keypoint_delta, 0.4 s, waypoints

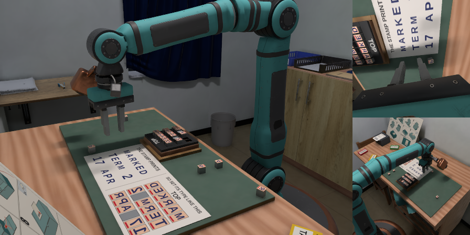R -172 327 762, 1 100 0, -82 1 -57, 31. Camera 404, 0 36 93, 100 0 0

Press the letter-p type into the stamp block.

R437517490497501501499500497
